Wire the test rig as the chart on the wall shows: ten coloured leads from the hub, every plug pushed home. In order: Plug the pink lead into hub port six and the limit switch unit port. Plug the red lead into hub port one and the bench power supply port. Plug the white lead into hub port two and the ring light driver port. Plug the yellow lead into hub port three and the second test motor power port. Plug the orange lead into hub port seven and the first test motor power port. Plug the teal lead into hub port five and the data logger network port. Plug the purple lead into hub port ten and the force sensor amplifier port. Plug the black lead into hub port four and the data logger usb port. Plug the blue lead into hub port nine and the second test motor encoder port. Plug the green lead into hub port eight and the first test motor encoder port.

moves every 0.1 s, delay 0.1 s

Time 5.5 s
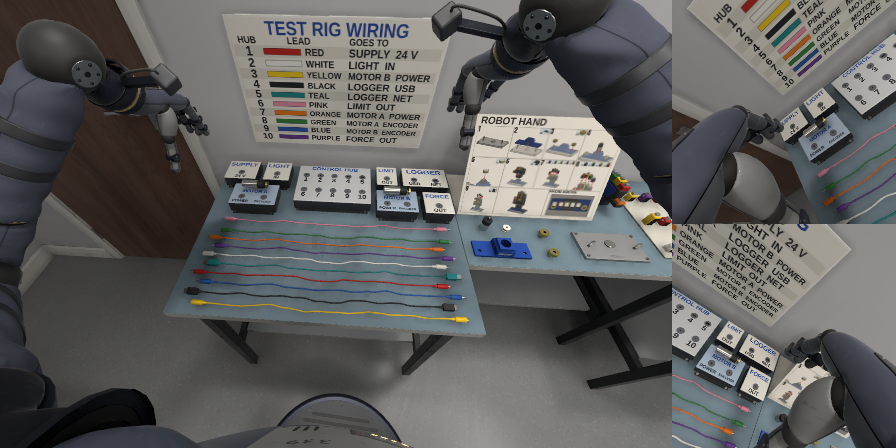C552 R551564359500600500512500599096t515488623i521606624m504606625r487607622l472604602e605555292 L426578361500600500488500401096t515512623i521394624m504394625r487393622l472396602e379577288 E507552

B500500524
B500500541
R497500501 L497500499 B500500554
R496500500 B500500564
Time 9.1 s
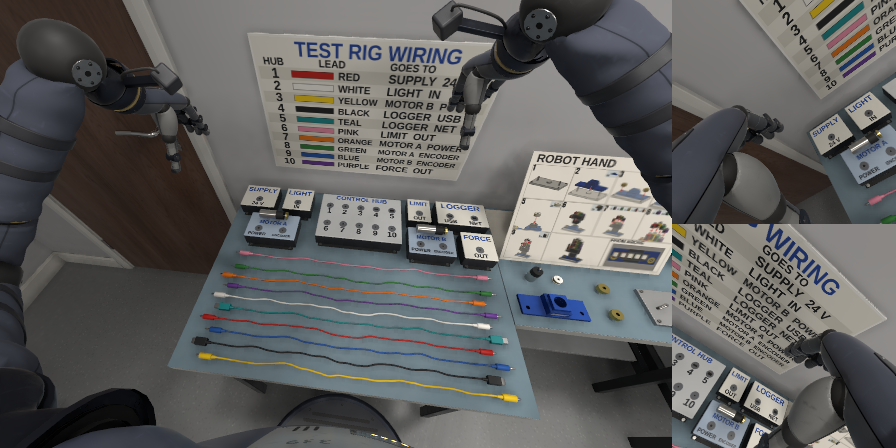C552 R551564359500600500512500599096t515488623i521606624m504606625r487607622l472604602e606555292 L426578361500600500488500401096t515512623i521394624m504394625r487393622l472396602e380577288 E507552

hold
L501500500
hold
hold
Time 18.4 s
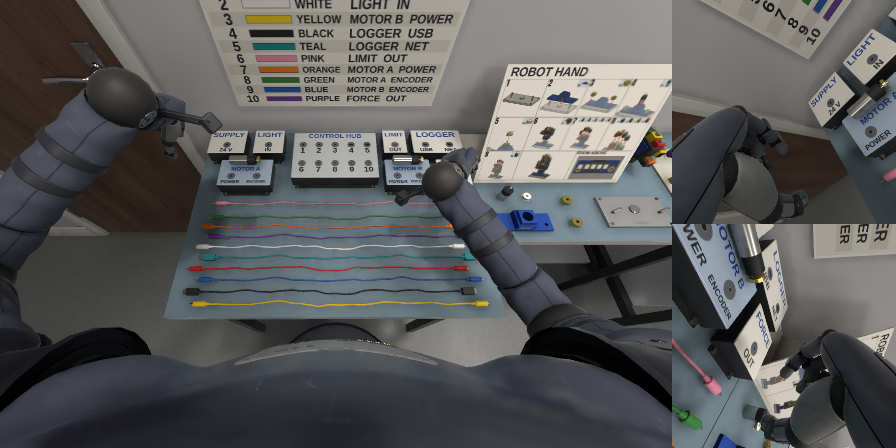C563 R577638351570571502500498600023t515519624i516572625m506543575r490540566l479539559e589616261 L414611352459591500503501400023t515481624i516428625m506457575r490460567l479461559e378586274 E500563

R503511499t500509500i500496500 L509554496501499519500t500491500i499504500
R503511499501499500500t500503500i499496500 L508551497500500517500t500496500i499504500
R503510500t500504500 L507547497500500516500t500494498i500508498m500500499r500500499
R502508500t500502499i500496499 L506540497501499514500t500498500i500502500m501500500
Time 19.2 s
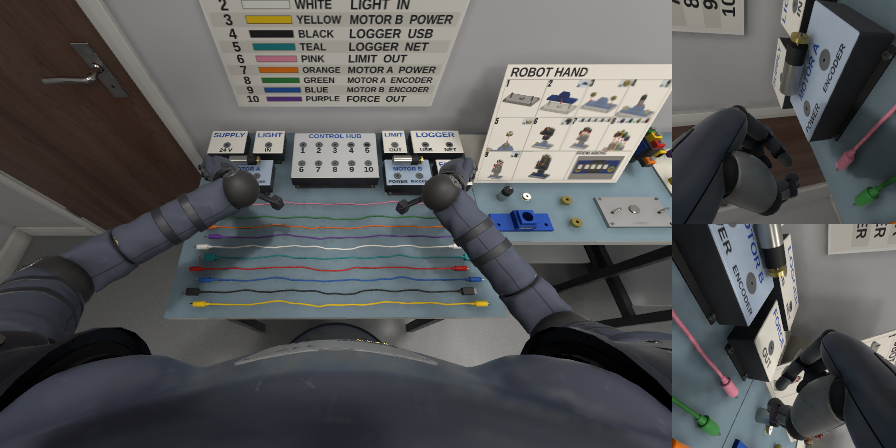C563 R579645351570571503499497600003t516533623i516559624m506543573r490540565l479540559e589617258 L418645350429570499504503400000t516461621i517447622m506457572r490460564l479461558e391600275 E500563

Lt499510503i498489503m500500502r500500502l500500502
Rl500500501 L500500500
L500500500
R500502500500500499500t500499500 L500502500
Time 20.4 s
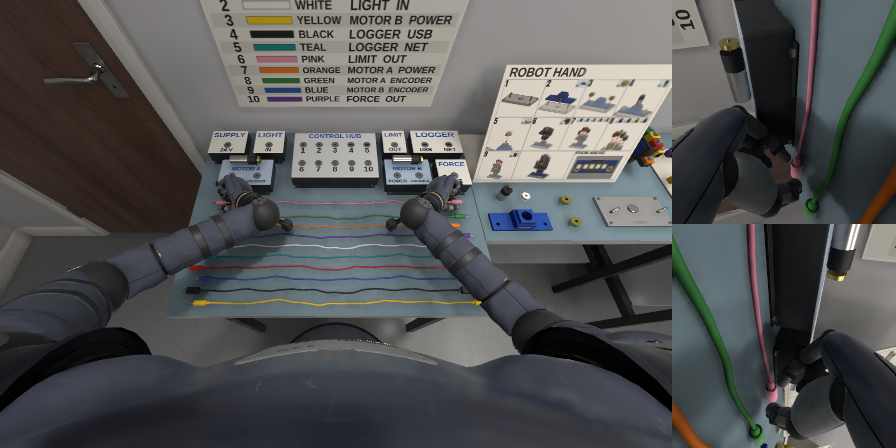C563 R579660351582558502499497600009t515529625i516562625m506543574r490540566l478539559e583620259 L419660350418557501500503400009t515471624i515438625m506457574r490460566l479461560e400607276 E500563

hold
Ri499504501 Li500498500
hold
hold
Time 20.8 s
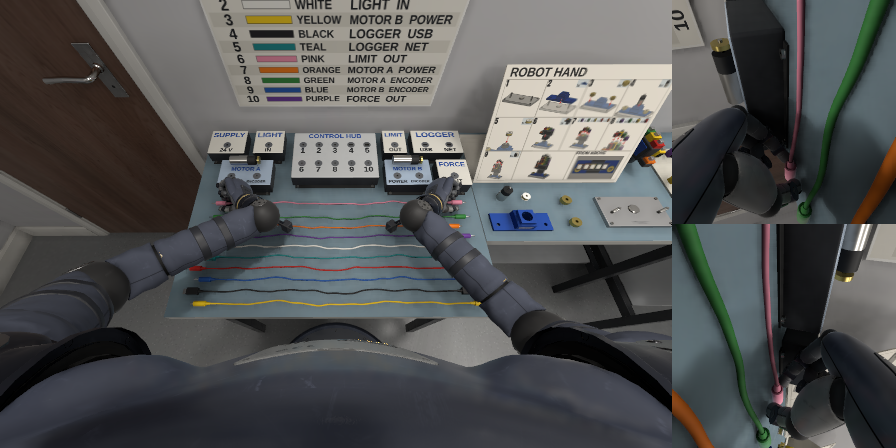C563 R579661351582558503499496600009t514529624i515564626m506543574r490540566l478539559e583620259 L419661350418557502500503400009t514471624i516437625m506457574r490460566l479461560e400607276 E500563

Rt501500500i500503500m500501500 Li499497500
hold
Lt501500501
Rt500505500i500496500 Lt501496501i500503501
hold
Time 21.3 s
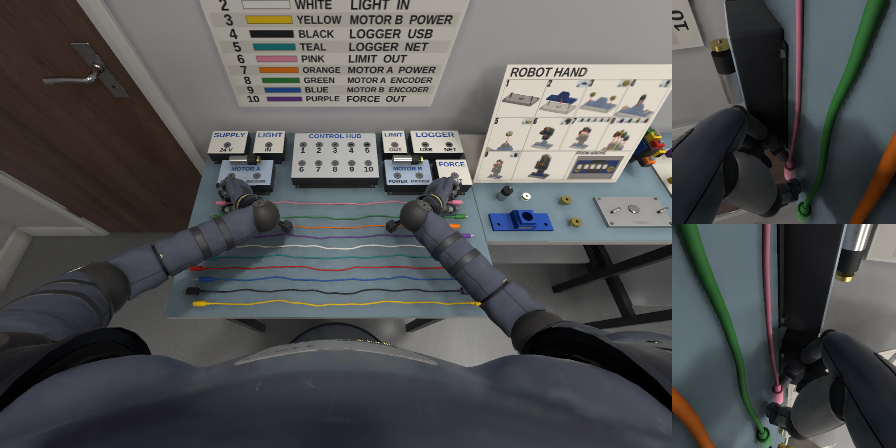C563 R579661351582558503499497600009t515529624i515563625m506544574r490540566l478539559e583620259 L419661350418557502500503400009t514470624i515437625m506457574r490460566l479461560e400607276 E500563

Rt501505500i501495500 Lt501494500i501505500
Rt501505500i501495500m500500501 Lt501493499i501507499
Rt500505500 Lt501493500i501507500
Rt501503499i500497499 Lt501496499i500503499
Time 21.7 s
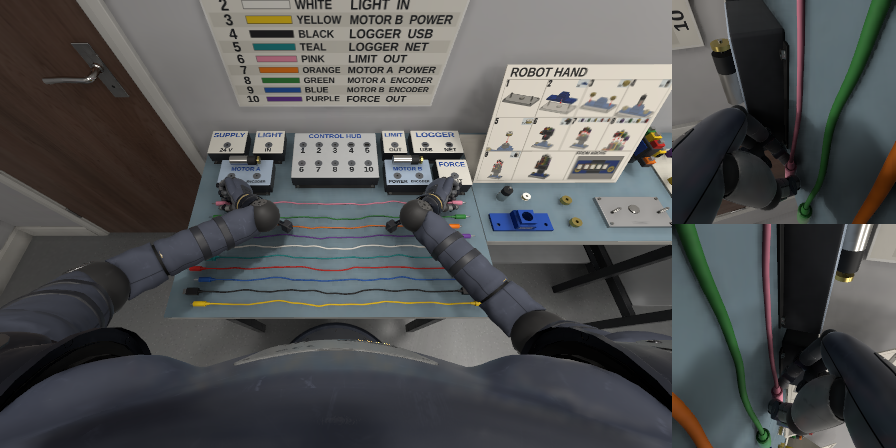C563 R579661351582558503499497600002t514534625i516559626m506543573r490540566l478539559e583620259 L419661350418557502500503400002t514466625i516441626m506457574r490460566l479461560e400607275 E500563

Rt501507497i501493497m500501499r500500498l501500499 Lt501492497i501507497m500499499r500500498l500500498
Rt502511496i502489496m500500497r500500497l501500497 Lt502488495i502512495m500500497r500500497
Ri502489496m500500497 Lm500500497l501500497
R500500501m500500497r500500497l501500497 Lt502490497i502510497m500500497r500500497l501499497
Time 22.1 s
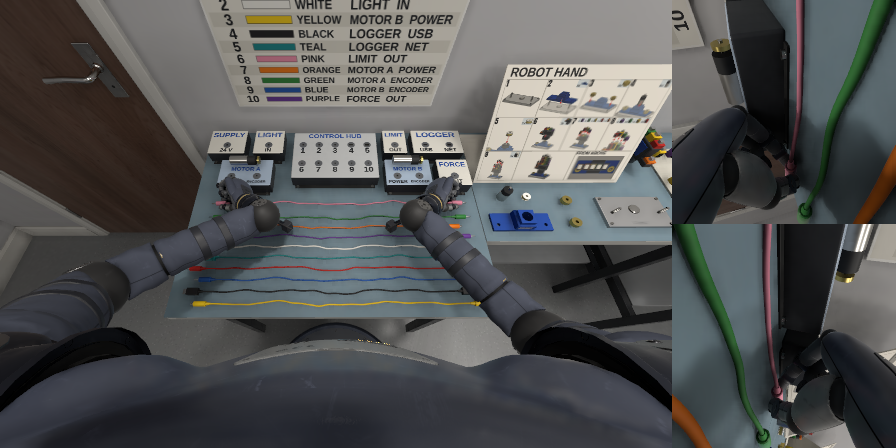C563 R579661351582558503499497600001t515535624i516558625m507543572r490540564l479539558e583620259 L419661350418557502500503400001t514465624i516442626m506457572r490460564l479461558e400607275 E500563

Rt501511496m500500497r500500497l501500498 Lt501494498i501506498m500500497r500500497
Rm500500497l500500498 Lm500500497r500500497l500500498
Rm500500497r500500497l500500498 Lm500500497r500500497l500500498
Lm500500497l500500498
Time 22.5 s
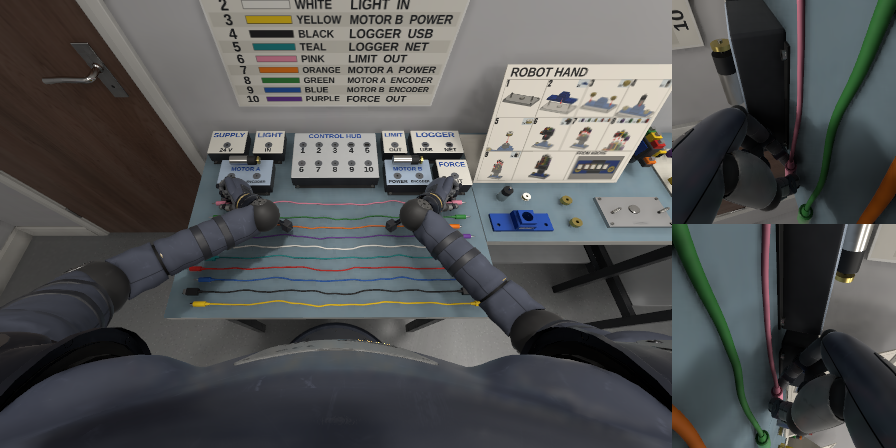C563 R579661351582558502499497600000t515535624i516558625m507543568r490540561l479539555e583620259 L418661350418557501500503400001t515465624i516442626m506457568r491460561l479460555e400607275 E500563

Rt502511497m500500497r500501497l500501498
R499498501t502515495i502485494m500500497l500501498 L501497500t501490497i501509497m500499498r499499499l500499499
R498493501t502517495 L503492502m500499498r499499498l500499498
R496488502500500501500i502484494m500501498r500501499l500501499 L505486503500500498500m500499498e497495505
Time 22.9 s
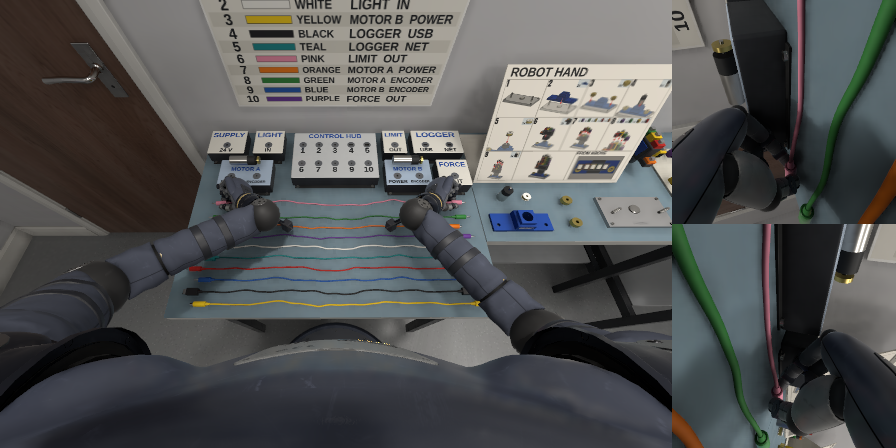C563 R578660351582558502499497600000t515535624i516557625m507543564r490541558l479540552e583620259 L419659350418557501500503400001t514465624i516442625m506456565r490459559l478459553e400607275 E500563

R495484503500500503500l500501499 L507481503500500495500t501492498i501508497r500499498l500499498e494493505
R494482504500500507500 L508478504500500491500l500499499
R493479504500500513500m500501499r499501499e506497504 L510477505500500486500r500498499
R491479504500500517500e506497503 L514477505500500483500i501507498
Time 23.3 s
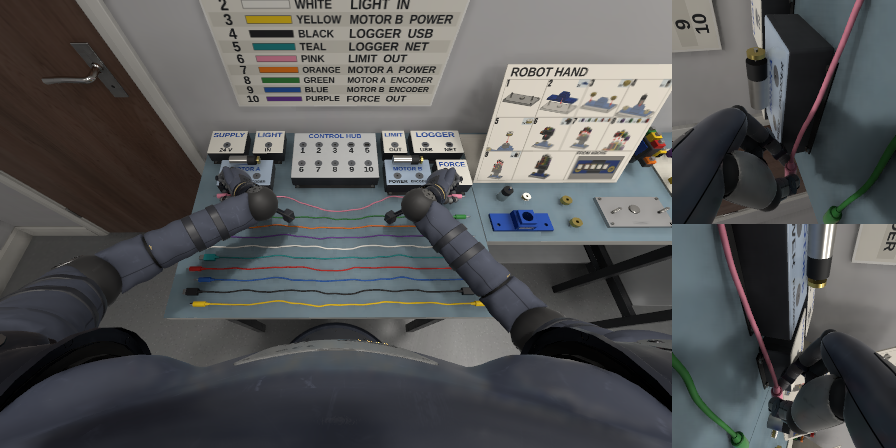C563 R575653352575566502499497600000t515536624i516558625m507544563r490541557l478541551e584619260 L423651352427568502501503400002t514466624i516442625m507455564r490458557l478458551e397604277 E500563

R490480504500500517500e503498503 L517478504500500483500
R488481503499500517500 L519481503500500483500
R486482503499500518500 L521484503500500483500
R485484503500500518500 L522486503499500483500
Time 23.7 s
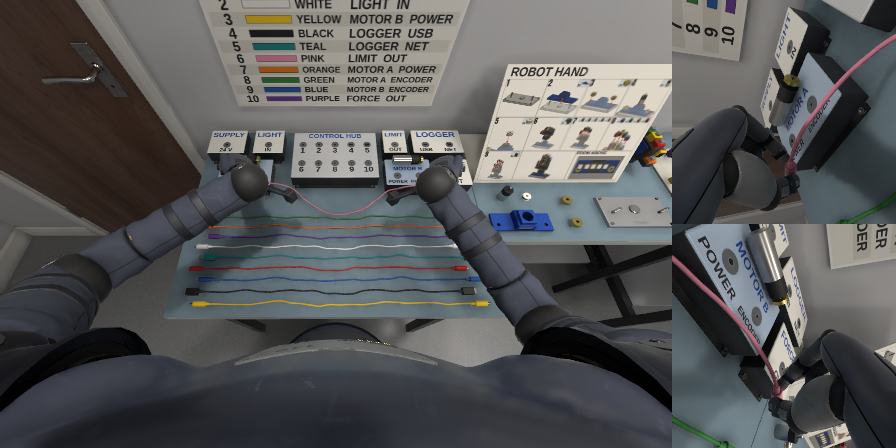C563 R569645354555583502500498600001t515536624i516558625m507545562r490542556l478541551e584618261 L432643353446584502501503400002t514465624i516442626m507455564r490457556l478458551e395602277 E500563

R484486503500500517500 L523488503499500482500
R483487503500500517500 L523489503500500482500
R483488503500500518500 L523490503500501483500
R483489502500500518500 L523490502500501483500
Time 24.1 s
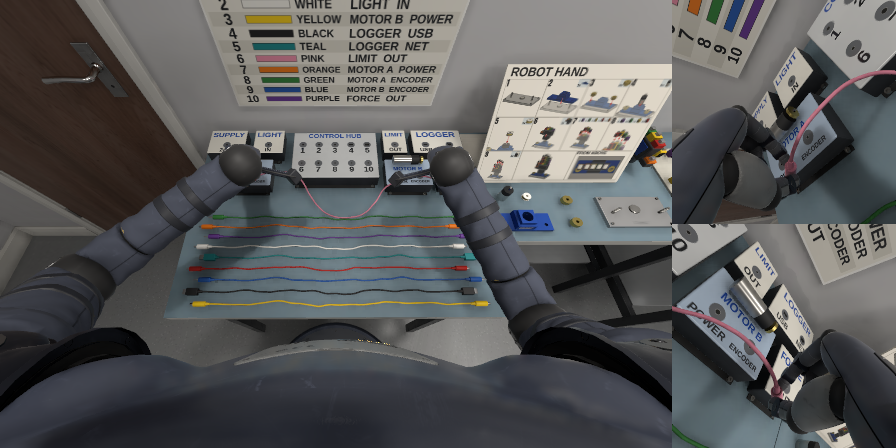C563 R561640355532595502500498600001t515536624i516558625m507545562r490542556l478541551e582619262 L443639355470595501501502400002t514465624i516442626m507455564r490457556l478458551e397603277 E500563

R483489502500499518500 L524490502500500482500e502501500
R483490503500499517500 L523491502500500483500
R483490503499500517500 L523491503500500483500
R482490502499500518500 L523491503500500482500
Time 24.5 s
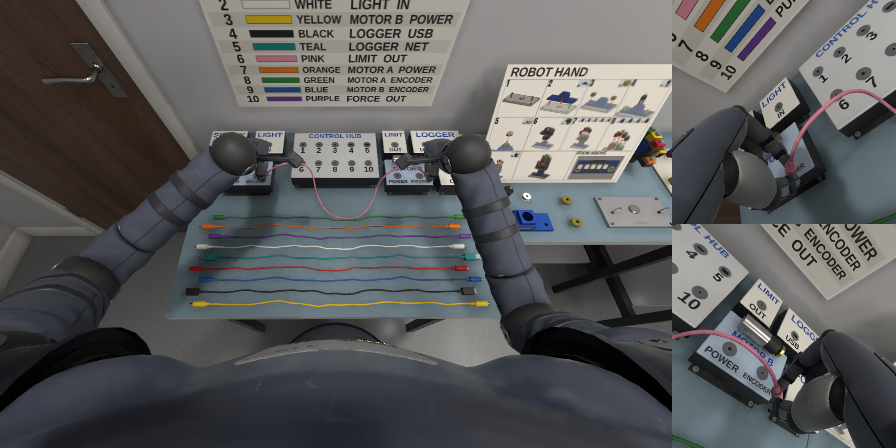C563 R553636356506600501500499600001t515536624i516558625m507545562r490542556l478541551e579620264 L454635356495600501501501400002t514465624i516442626m507455564r490457556l478458551e398605277 E500563

R482490502500500518500 L523491503500500482500
R482491502500500518500 L523491502500501483500
R483491502500500517500 L523491502500501483500
R483491503500500517500 L523491502500500483500
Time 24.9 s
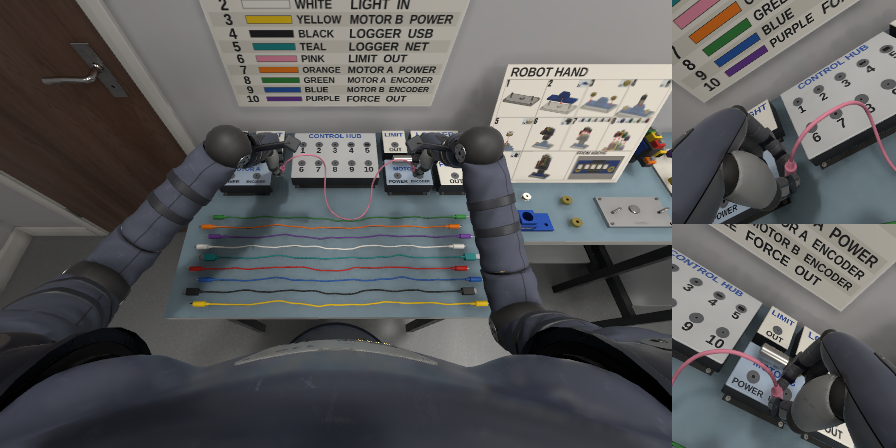C563 R544631357480598501500499600001t515536624i516558625m507545562r490542556l478541551e575621264 L465631357521598501501501400002t514465624i516442626m507455564r490457556l478458551e401607276 E500563

R483492503500499518500 L523492503500500483500
R483492502500499518500 L523493503500500482500
R483492502500500517500e495501500 L523493502500500483500
R484492502500500516500e503499500 L522493501500500484500
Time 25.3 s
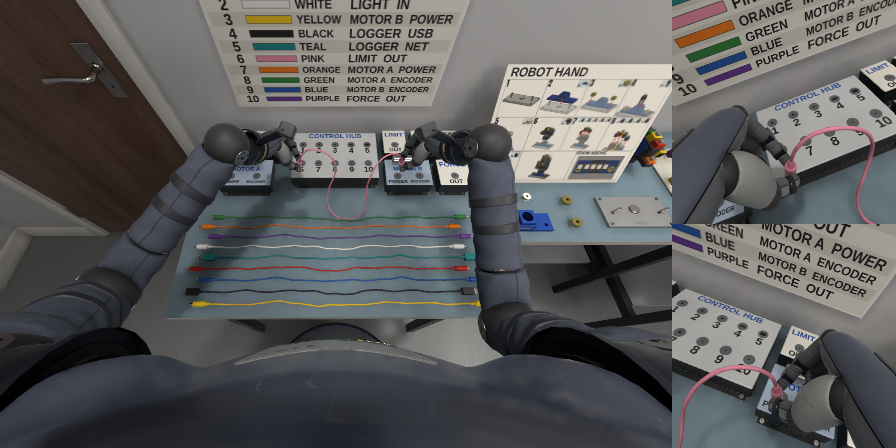C563 R536628358455589501500499600001t515536624i516558625m507545562r490542556l478541551e571622264 L476627358545589501501500400002t514465624i516442626m507455564r490457556l478458551e405610274 E500563

R486493502500500514500e504499500 L519494502500500486500
R490496501500500510500 L513495502500500490500
hold
hold
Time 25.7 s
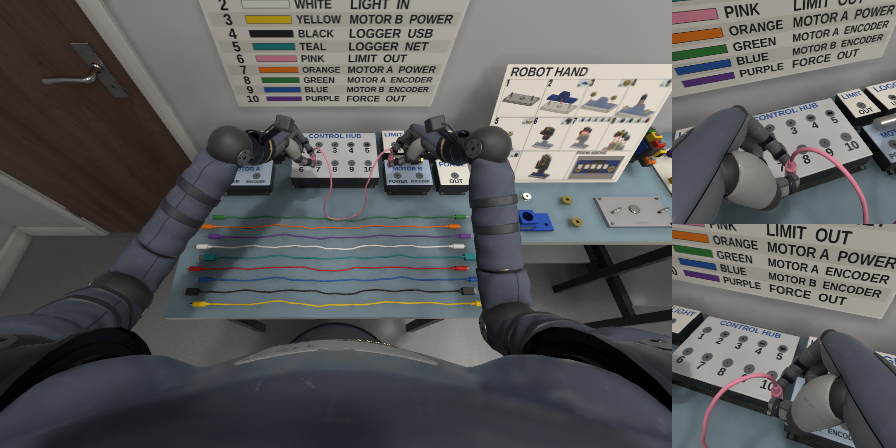C563 R531625359443582500500500600001t515536624i516558625m507545562r490542556l478541551e571622263 L482625359557582501501500400002t514465624i516442626m507455564r490457556l478458551e407612273 E500563

L500500499
hold
hold
hold
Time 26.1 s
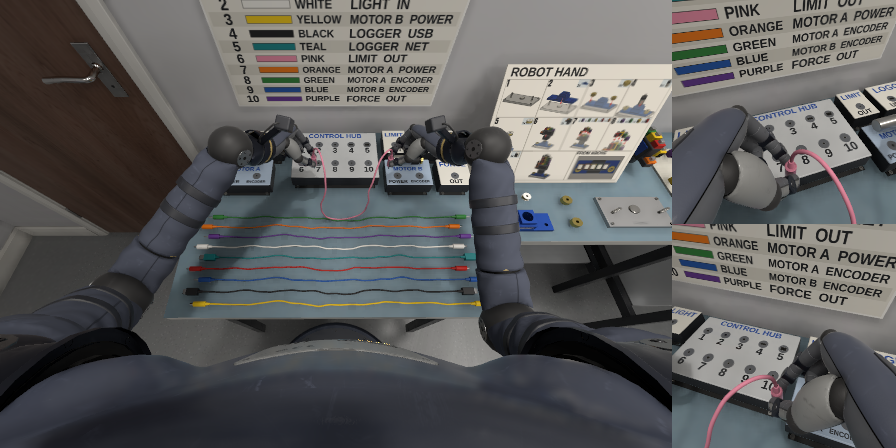C563 R531625359443582500500499600001t515536624i516558625m507545562r490542556l478541551e572622263 L482625359557582501501500400002t514465624i516442626m507455564r490457556l478458551e407612273 E500563

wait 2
L500500500
R501499506 L498500504
R504499516499501500500 L495500510
R508500526 L491500516500498500500i502509497
R510501533500502500500 L488501521
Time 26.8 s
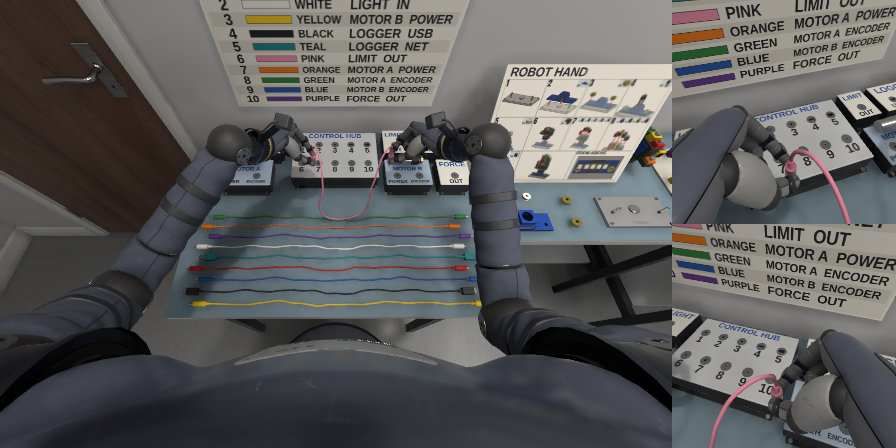C563 R532625363443582500501500600001t515536624i516558625m507545562r490542556l478541551e572620269 L481625362557582501501500400002t514465624i516442625m507455564r490457556l478458551e407611275 E500563

R512500539501503500500 L486502524500497500500
R513499543501503500500 L484504526500497500500
R514502545500503500500 L485509525500497500500
R514507545500503500500 L487516523500497500500
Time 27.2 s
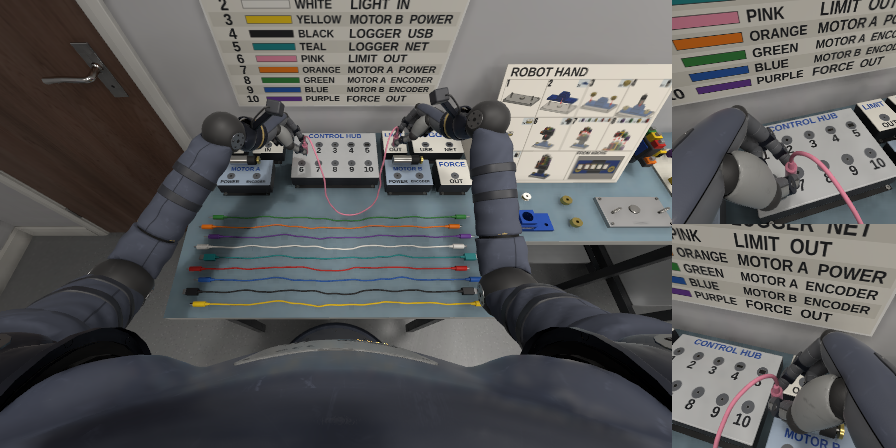C563 R537625381442582502504500600001t515536624i516558625m507545562r490542556l478541551e571613282 L474627372557582503505500400002t514465624i517442625m507455564r490457556l478458551e408609280 E500563

R511513538500503500500 L490521517500497500500t501490498i501510497
R508520527501503500500e501488516 L494522509501498500500t501491498i500509497
R505524515501503499500e505493507 L497520503501498500500t502489497i501510496m500500499
R503524506e503498501 L499517500
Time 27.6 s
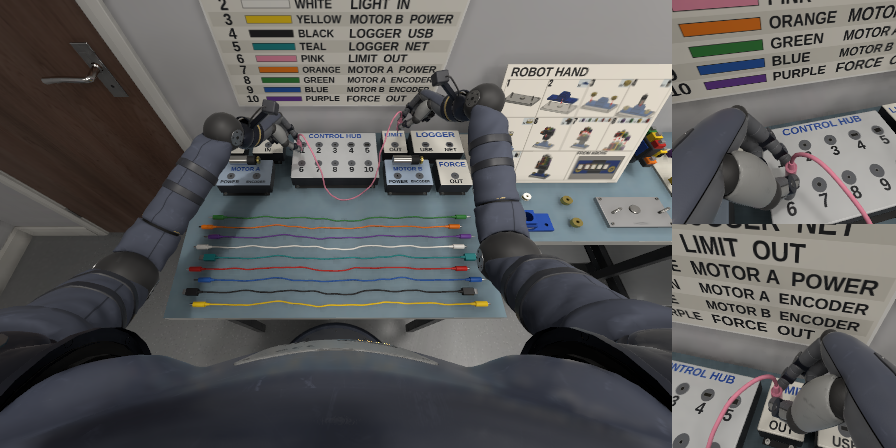C563 R542632395442582504507500600001t515536624i516558625m507545562r490542556l478541551e571607290 L471636378557582505508500400002t514465625i516442625m507455564r490457556l478458551e410610279 E500563

R501521502 L501514500
R500519500 L500512500
R500513500 L500508500
R500506499
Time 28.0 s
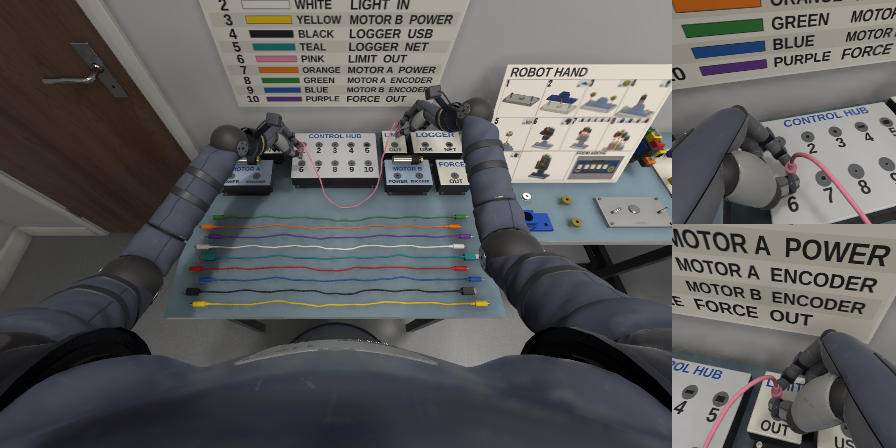C563 R542641396443582505508500600001t515536624i516558625m507545562r490542556l478541551e571608290 L471642378557582506509500400001t514465625i516442625m507455563r490457556l478458551e411611279 E500563

R500501499
hold
hold
R500502500 L499503500
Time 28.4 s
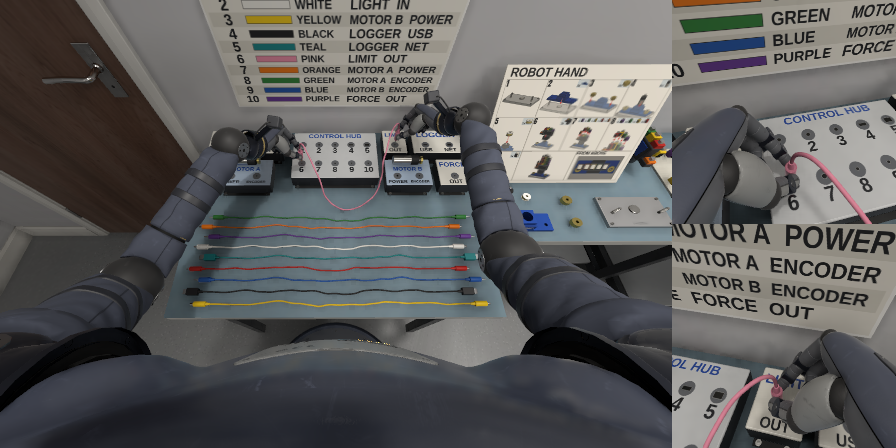C563 R542642396443582505509500600001t515536624i516558625m507545562r490542556l478541551e571608290 L471642378557582506509500400001t514465625i516442625m507455563r490457556l478458551e411611279 E500563

R501504499 L499505499499500500500
R501505499 L500505499
R500504499 L500503500
R500503500 L500503500
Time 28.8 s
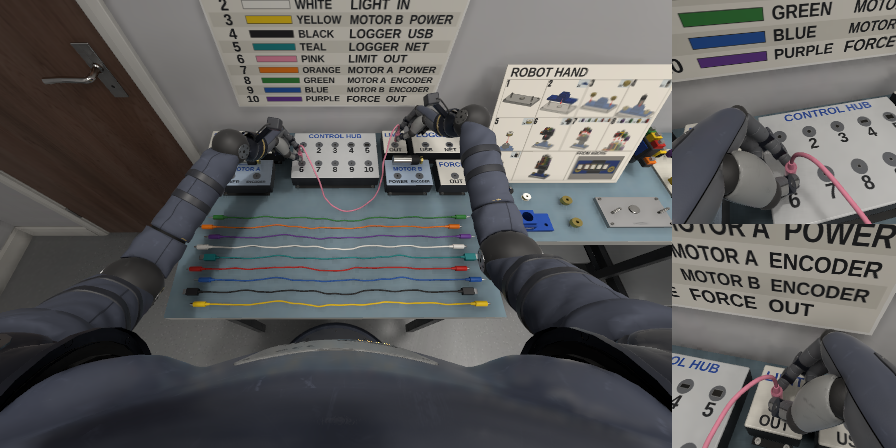C563 R542644396443582505509500600001t515536624i516558625m507545562r490542556l478541551e571608290 L471644378557582505509499400001t514465625i516442625m507455563r490457556l478458551e411611278 E500563

R500503500 L500503500
R500503500 L500504500
R500504499 L500504500
hold
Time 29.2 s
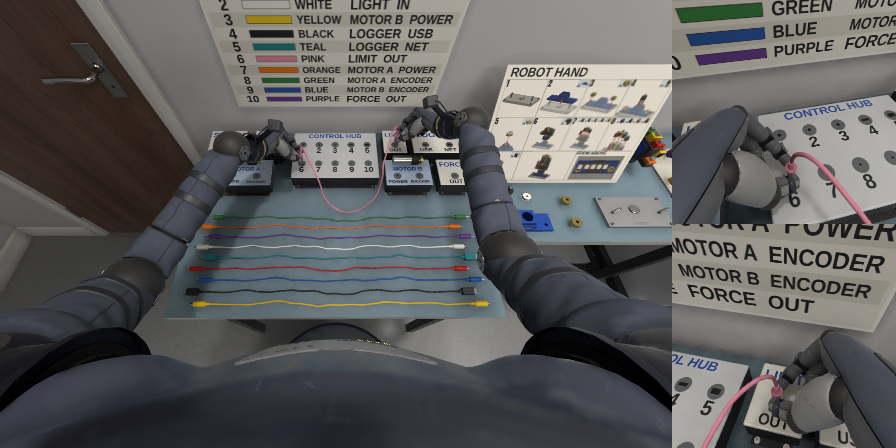C563 R542645396443582505509500600001t515536624i516558625m507545562r490542556l478541551e570608289 L471645378557582505509499400001t514465625i516442625m507455563r490457556l478458551e412611278 E500563

hold
hold
R499503501t503520492i504481492r500501500 L500503500t502487496i502512496
R499505501t504528487i505473487m500500501 L500505500t503482493i503517493
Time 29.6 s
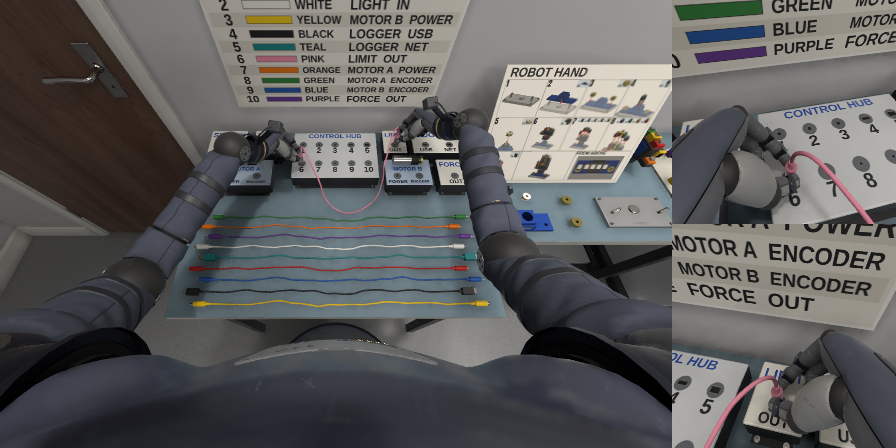C563 R542645396443582505509500600001t515536624i516558625m507545562r490542556l478541551e570608290 L471646378557582505509500400001t515465625i516442625m507455563r490457556l478458551e412611278 E500563

R500507501t504529486i505472486 L500507501t503479492i503519492
R500508501t504529487i503471485r500501499 L500509501t503477490i504522490
R500509501 L500509501t503475489i505525488
R500510500 L500511500t503472487i505528486
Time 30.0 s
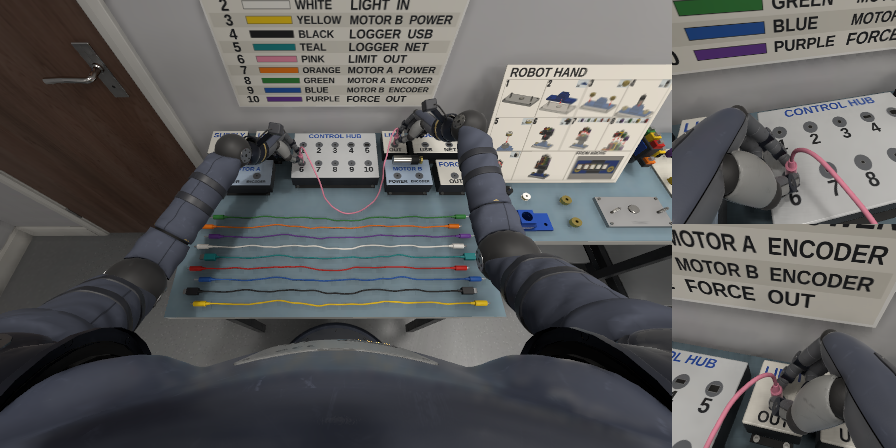C563 R542647397443582506509499600000t515537624i516558625m507545563r490543556l478541551e570608290 L471647379557582506509500400000t515464624i516442625m507455563r490457556l478458551e412612279 E500563

R499511500 L501512500t503471487i506529486r500499499
R499512500 L501512500
R500512500 L501510500i505529485
hold
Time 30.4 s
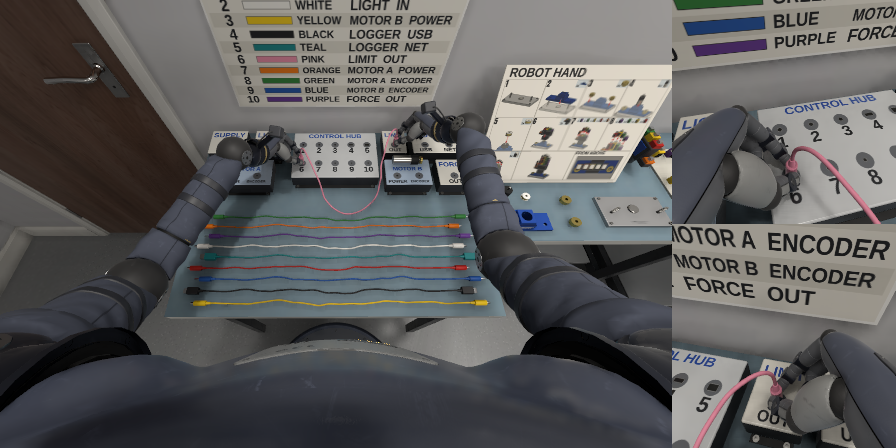C563 R542648397442582506509499600000t516536624i516557625m507545563r490543556l478541551e570608291 L471649379558582506509501400000t516464624i516443625m507455563r490457556l478458551e413612279 E500563

hold
R499505500 L501505500
R499501500 L501501500
R499499500 L501499500
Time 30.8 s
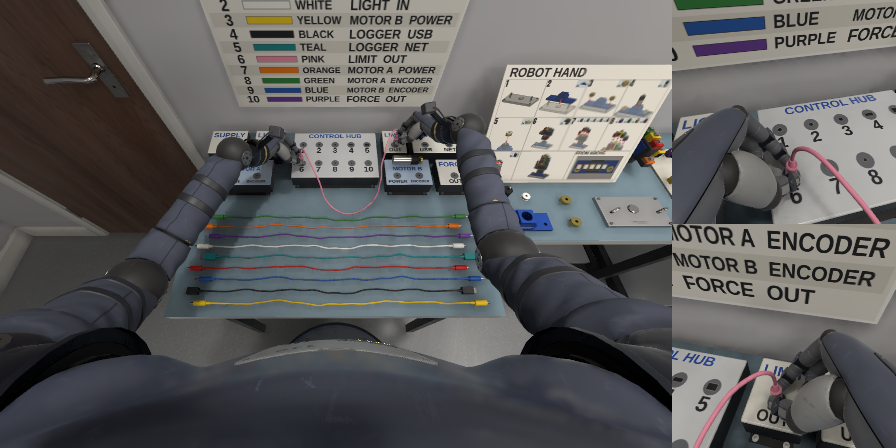C563 R542648397443582506509499600000t516536624i516557625m507545563r490543556l478541551e570608290 L471649379557582506509500400000t516464624i516443625m507455563r490457556l478458551e412612279 E500563

R499497500t502529486m500500499 L501498500
hold
L500498499
hold
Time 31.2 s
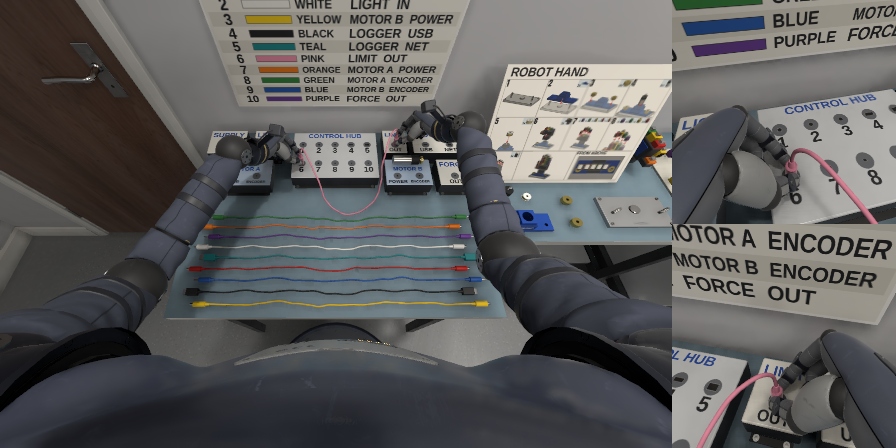C563 R542648396443582505509500600000t515537624i516557625m507545563r490543556l478541551e570608289 L471648378557582505509499400000t515464624i516443625m507455563r490457556l478458551e412612278 E500563

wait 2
Rt502518493i503482493 Lt502482493i503518492
Rt500503499i500497499 Lt500497499i500503499
Rt500499500i500501500 Lt500501500i500499500
Rt500498500i500502500 Lt500502500i500498500
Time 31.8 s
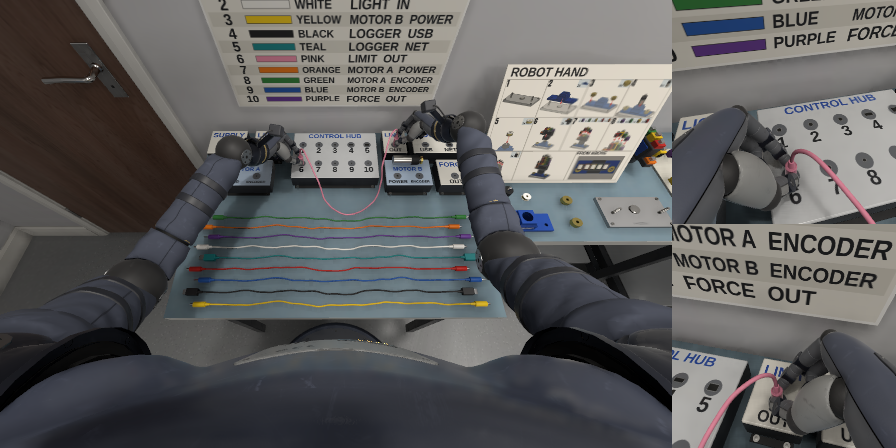C563 R542648396443582505509500600002t514535624i516558625m507545562r490543556l478541551e570608290 L471648378557582505509499400002t514465624i516442625m507455563r490457556l478458551e412612278 E500563

Rt501497500i500503500 L500499500t501503500i500497500
Rt501495500i500505500m500500502r500499501l500499501 Lt501505500i500496500m500500502r500501501l500501501
Ri499505500r500500503l501498503 Li500496500r500500503l500500503
Ri499503500m500499507r500498506l501498505 Li499497500m500501507r500501505l501502505
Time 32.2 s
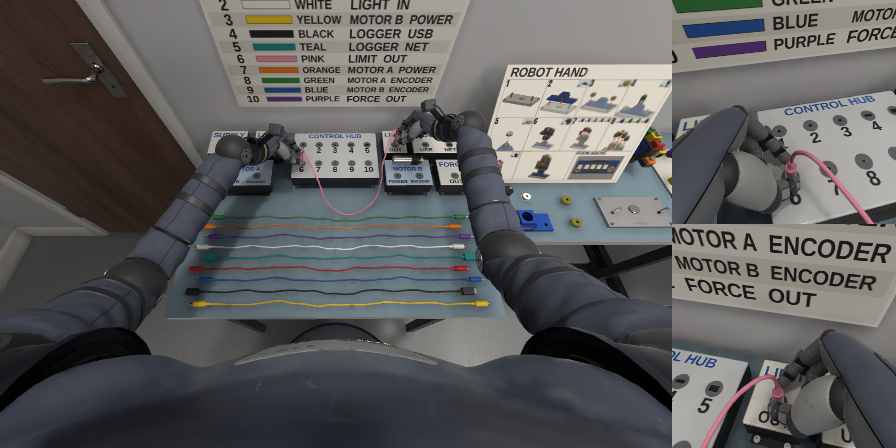C563 R542647396443582505509500600008t515531624i516563625m507545563r490543556l478541552e570608290 L471648379557582505509500400008t515469624i516438625m507455564r490457556l478459552e412612278 E500563

Rm500499504r500499503l500500504 Lm500501504r500503505l500501503
Rm499499507r500497504l500500503 Lm500501507r500502505l501502505
R502496499m499500505r500498504 L498496499m500500505r500501504
R506486499m499500505l500500502 L494487499m500500505r500500504
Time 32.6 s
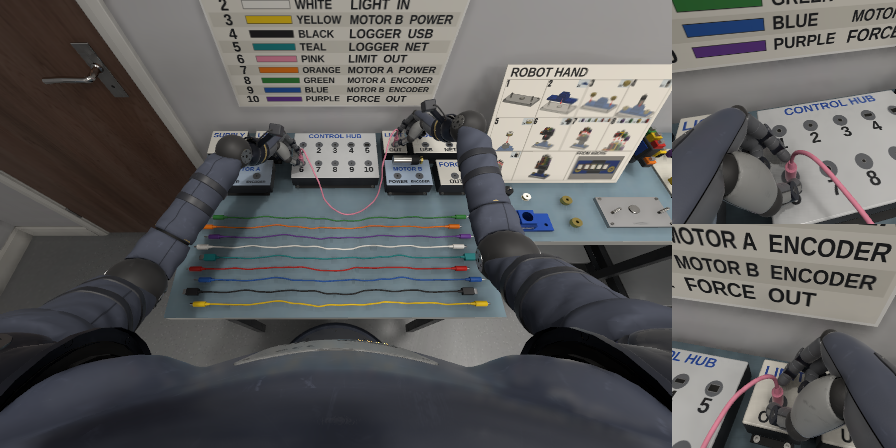C563 R542647396443582505509500600010t515529624i515565625m506543571r490540563l478540557e570608290 L471647378557582505509499400010t515471624i515435625m507457572r490459564l479461558e412612278 E500563

R509476498m500500502 L491477498r500500502l500500502e486493502
R510469496500500499500m500500502r500501502l500500502 L491469496500500501500l500500501
R509467489500499495500 L491467491500501505500
R506471479500499489500 L490469483500501511500
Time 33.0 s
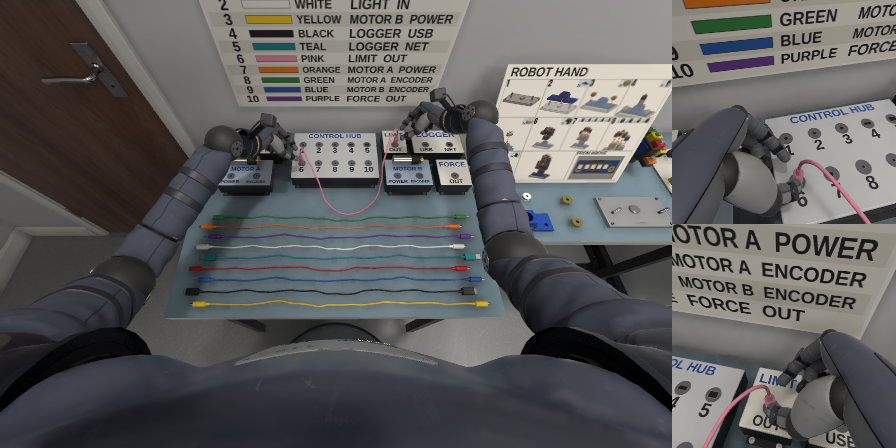C563 R546636395444583505509499600010t515529624i515565625m506543574r490540565l478540559e575608288 L467637377556583505510500400010t515471624i515435625m507457574r490459566l479461559e406608278 E500563

R506480470500499485500 L488477475500501515500
R507490464500498483500l501499501 L484488470499501517500
R508498460499498482500 L480497468499501518500
R509503460499498482500 L479503467499501518500
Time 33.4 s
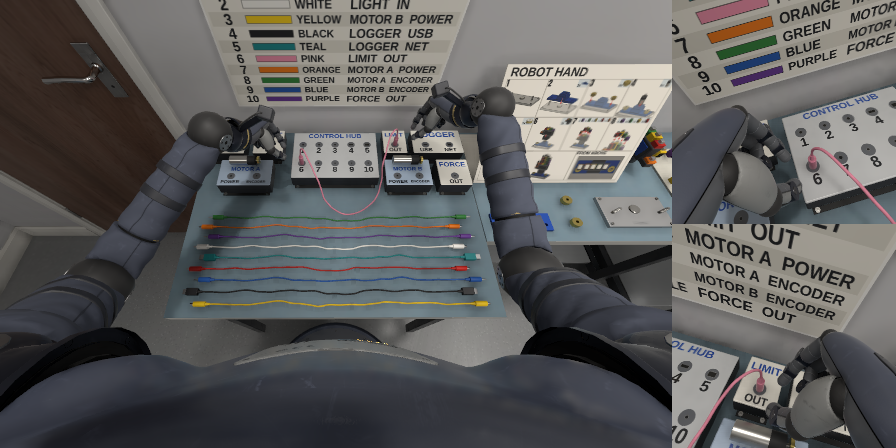C563 R550629382464593505507497600010t515529624i515565625m506543574r490540566l479539560e581612279 L460629366536593504508501400010t515471624i515435625m507457574r490459566l479461559e398606275 E500563

R509505460499498483500 L478505467499501518500
R509506460500499483500 L478505468499501518500
R509506460500499482500 L478506468499501518500
R509506460499498482500 L478506468499501517500
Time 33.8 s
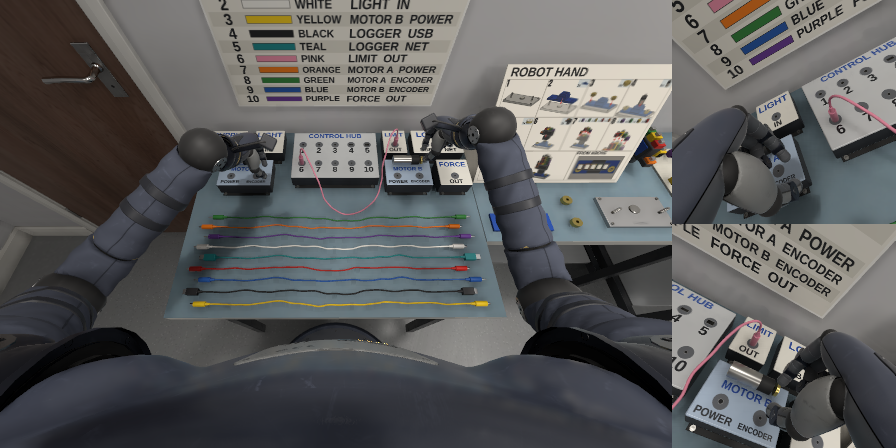C563 R555631364489599505504495600010t515529624i515565625m506543574r490540566l479539560e588614267 L450631352511599504507503400010t515471624i515435625m507457574r490459566l479461559e391604268 E500563

R509506460499498483500 L478506467499501517500
R509506460499498483500 L478506468499501518500
R510506461499499482500 L479506468499501518500
R510507461500499482500 L479507468499500518500
